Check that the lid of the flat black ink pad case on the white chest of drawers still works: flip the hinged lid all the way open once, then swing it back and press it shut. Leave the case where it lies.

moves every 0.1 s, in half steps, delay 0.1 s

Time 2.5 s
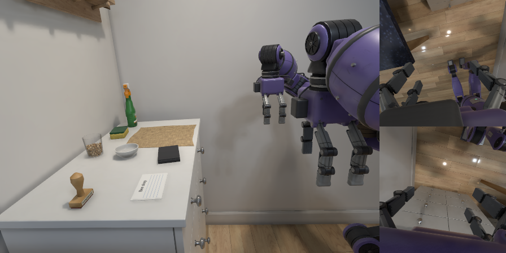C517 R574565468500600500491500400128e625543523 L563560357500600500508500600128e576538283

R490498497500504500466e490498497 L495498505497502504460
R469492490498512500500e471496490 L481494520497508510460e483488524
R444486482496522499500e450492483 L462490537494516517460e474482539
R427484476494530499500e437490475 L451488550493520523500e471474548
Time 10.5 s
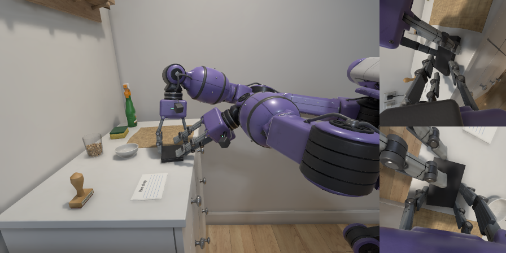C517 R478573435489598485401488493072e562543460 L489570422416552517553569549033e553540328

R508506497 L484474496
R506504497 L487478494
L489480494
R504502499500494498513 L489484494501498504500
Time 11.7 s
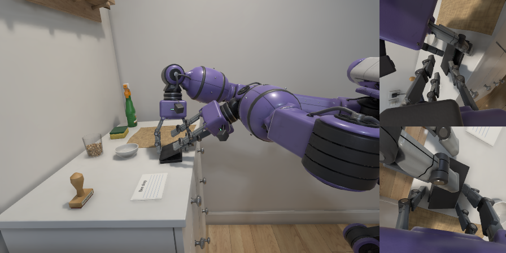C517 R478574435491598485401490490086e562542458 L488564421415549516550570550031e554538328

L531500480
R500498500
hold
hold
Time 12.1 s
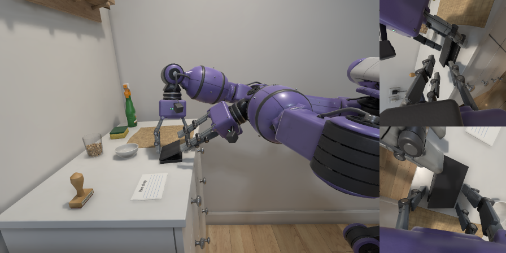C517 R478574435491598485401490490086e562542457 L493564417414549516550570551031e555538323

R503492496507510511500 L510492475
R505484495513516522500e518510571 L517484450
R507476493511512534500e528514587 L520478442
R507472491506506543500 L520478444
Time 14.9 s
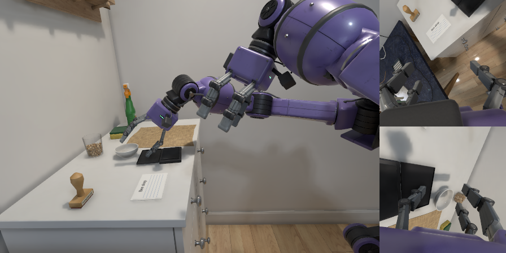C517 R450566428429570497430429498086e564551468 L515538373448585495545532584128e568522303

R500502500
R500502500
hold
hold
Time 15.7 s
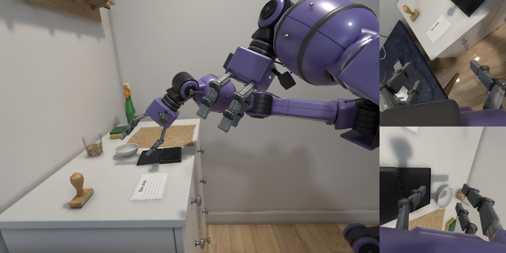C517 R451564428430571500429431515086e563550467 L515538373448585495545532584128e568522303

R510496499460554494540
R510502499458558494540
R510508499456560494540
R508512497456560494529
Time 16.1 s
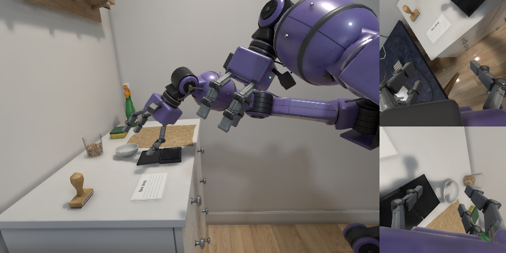C517 R453563428435575507444446562107e562548463 L515538373448585495545532584128e568522303

R508522501456560494500
R506532499456560494500
R504530501462554495500
R504522501470544496500
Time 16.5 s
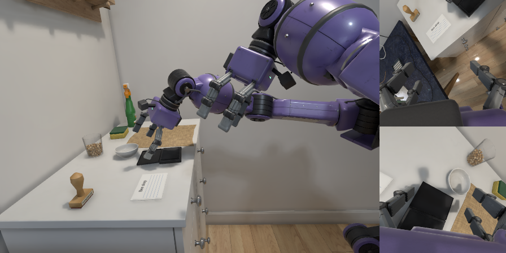C517 R455568428442581509479475594128e561550458 L515538373448585495545532584128e568522303

R504512499480528497500
R502506500490514499500
hold
hold
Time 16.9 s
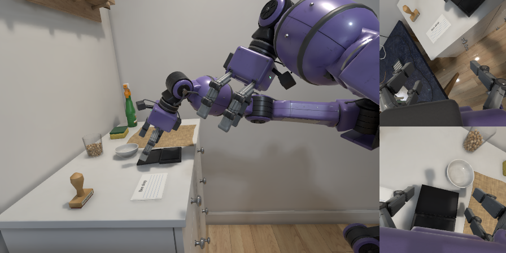C517 R456571428445583509497488599128e560551456 L515538373448585495545532584128e568522303

R496510497500502500500
R493518495500506500500
R493520495
R496514497500504500468
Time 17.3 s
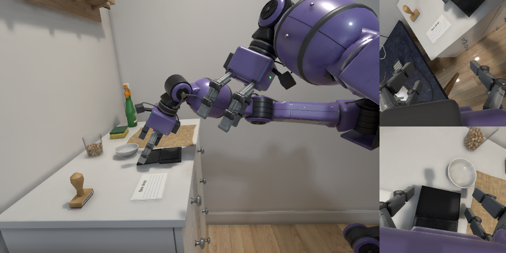C517 R454573427445583510500488599128e560552455 L515538373448585495545532584128e568522303

hold
hold
hold
hold
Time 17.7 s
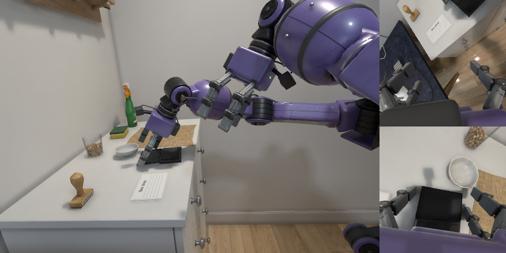C517 R454575427445583511501488599115e560553454 L515538373448585495545532584128e568522303

hold
R500502500500500502500
R502498500501500510500
R502492502499500522500
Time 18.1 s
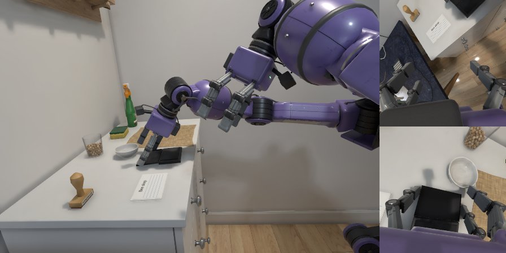C517 R454574427444582511501487599108e560553454 L515538373448585495545532584128e568522303

R504486503499500536500
R508482501500500546500
R510480499499498550500
R512482500499498550500
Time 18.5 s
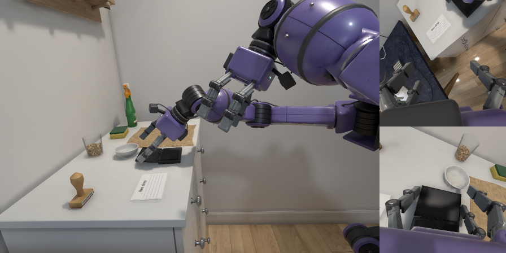C517 R456571427422562512505488599108e563560469 L515538373448585495545532584128e568522303

R512484500500500546500
R512486498500500542500
R510488497499500534500
R508490499498500526518e514482528
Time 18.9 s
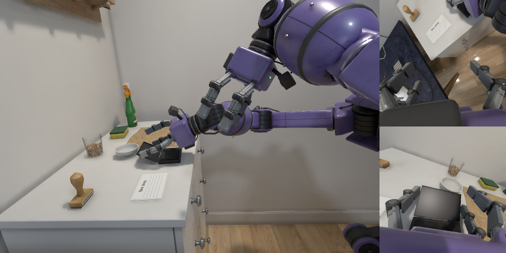C517 R459567427406532511509490599108e569570480 L515538373448585495545532584128e568522303

R504496501500500516500e511460526
Le504494499
R500502500
hold
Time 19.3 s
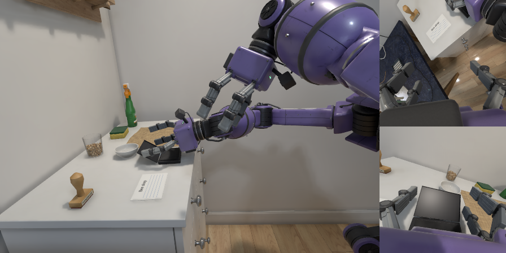C517 R459567427403523512510491599125e571567484 L515538373448585495545532584128e568521303

hold
R500500500499500496500
R498498502497500481500
R496496501495498463500
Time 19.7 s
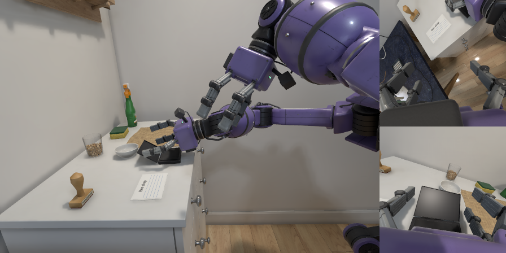C517 R459567427404526511509491599126e571566484 L515538373448585495545532584128e568521303

R494494501493498449500
R496494501492496440500
R496494499491496438500
R498494500491498438500
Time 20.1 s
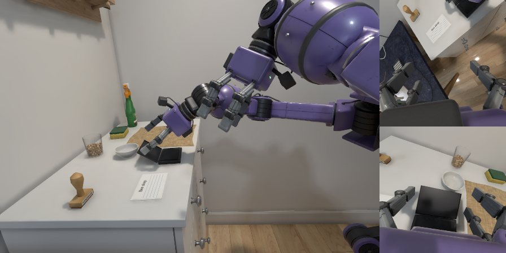C517 R458565428422562507504494600126e567556478 L515538373448585495544532584128e568521303

R498494498493498449500
R500494500493498461500
R502498502495498475500
R500500502500500488500
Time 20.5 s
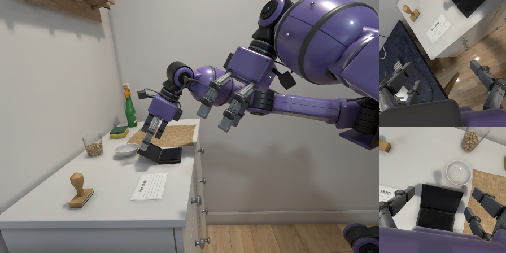C517 R458564427449586500501500600126e562544459 L515538373448585495545532584128e568521303

hold
hold
R500500502
hold
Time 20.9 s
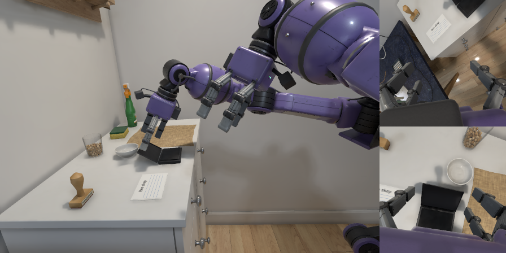C517 R458564427451587501501500600126e561542454 L515538373448585495545532584128e568521303

R498502502
R488516502499500496500
R478530501499502490500
R478530497501502490500
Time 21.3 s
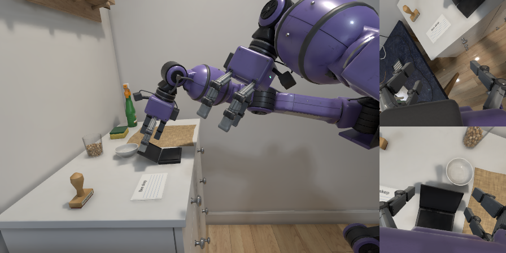C517 R456566428454589500501500600126e561542452 L515538373448585495545532584128e568521303

R486520498501502494470
R494508501
hold
hold
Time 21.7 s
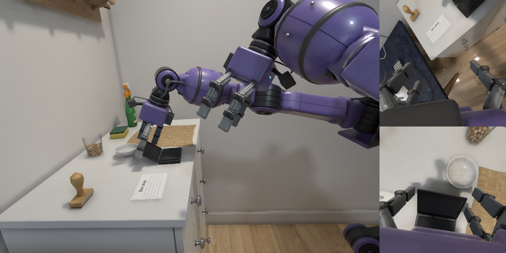C517 R454570428457590501502500600126e560538438 L515538373448585495545532584128e568521303

R500502500
hold
hold
hold
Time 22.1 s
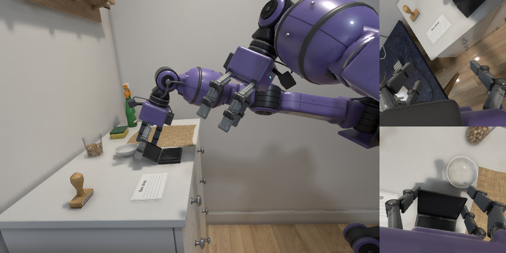C517 R454570427457590501502500600108e560539438 L515538373448585495545532584128e568521303

hold
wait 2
Re501490496
Le500500500
Re502488500 Le498506502
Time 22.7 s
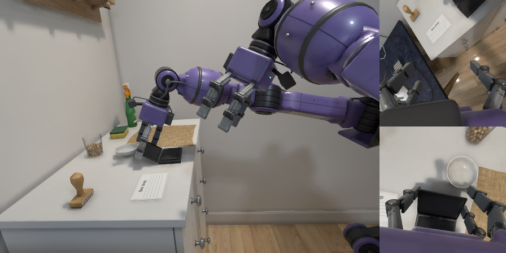C517 R454570427458591501502500600108e560538438 L515538373448586495545532584128e569521303

Re505484497
Le500498500
R498492500499498504500e501492520
R498500502501500508500e507480566
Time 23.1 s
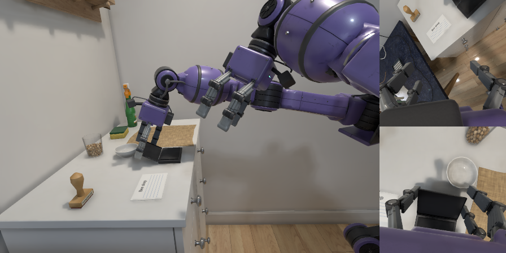C517 R454569427457590501502500600108e561536438 L515537373448585495544532584128e569520303

R501488504500500514500
R514486502497498520500
R512484502498498528500
R510486501499500536500
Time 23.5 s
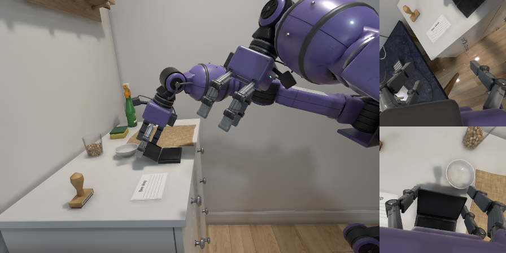C517 R454569428448585502502499600108e564533455 L516538373448585495545532584128e568521303

R516482498500500544500
R523480497501498551500
R525484497501498553500
R525488497499498552500
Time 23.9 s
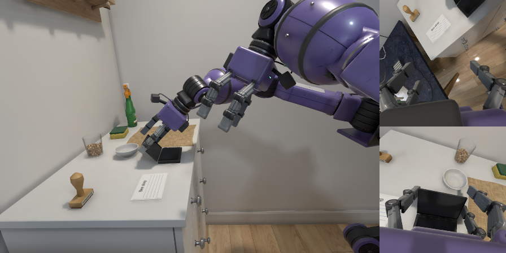C517 R458565428422563503503499600108e572531477 L515538373448585495545532584128e568521303

R525490495499498550500
R523492497500500544500
R516494498500500532500e507528521
R508498499499500520500e505512511
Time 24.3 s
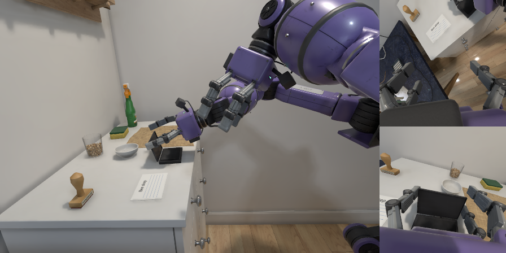C517 R463562427405530502502500600108e578537489 L515538373448585495545532584128e568521303

R505500491500500514500e499476490 Le500500500
R505500491500500512500e504428470
R504498503501502508518e509418467
R501498510500502502500
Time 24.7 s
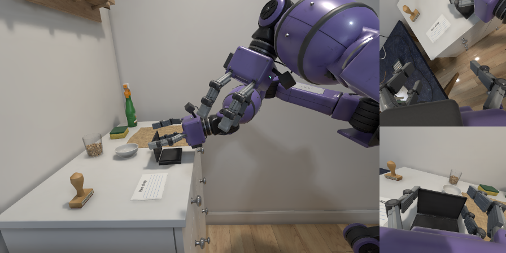C517 R465562426401516502501500600108e579531487 L515538373448585495545532584128e568521303

hold
hold
hold
hold
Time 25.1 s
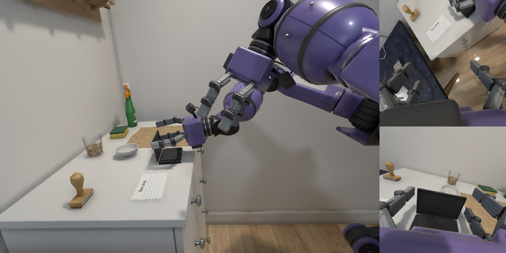C517 R465562427401515502502500600126e580526486 L515538373448585495545532584128e568521303

R498494502501500492500
R496482501500500474500e508478497
R494468501500500458500e509472493
R494462501499500449500e503472482
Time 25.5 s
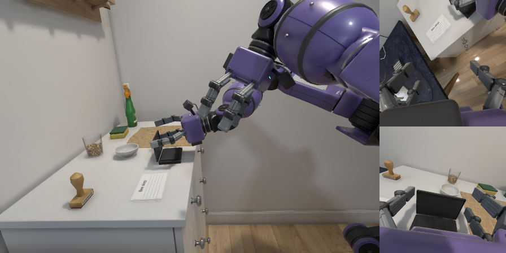C517 R465560428403524502502500600126e580524485 L515538373448585495545532584128e568521303

R494460499499500447500e488482468
R492458499500500443500e472496452
R492458497500500441500e454506425
R495468495499498447500e454508413
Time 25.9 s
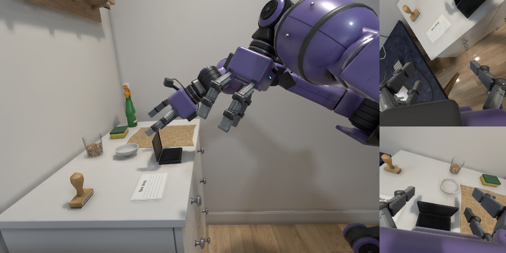C517 R463551428420560503503499600126e578520479 L515538373448585495545532584128e568521303

R494478497500498460500
R496486501499500476500 L500500500
R498492500499502490500
hold
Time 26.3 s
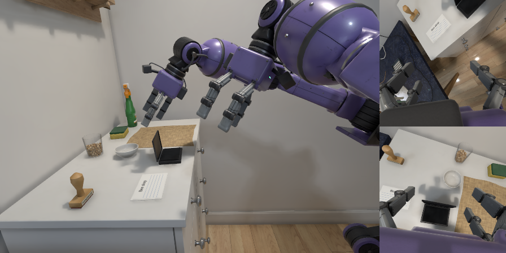C517 R462545427443582500501500600126e570520461 L515538373448585495545532584128e568521303

R498498502502500500500
hold
hold
hold
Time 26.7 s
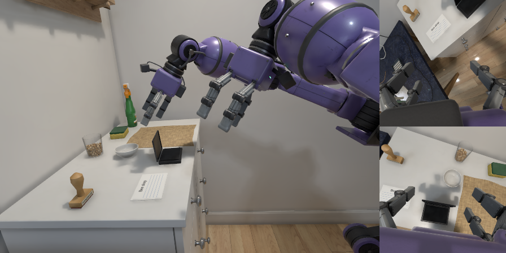C517 R461544427444583501501500600126e569520459 L515538373448585495545532584128e568521303

hold
R500500502
R499500504
hold
hold
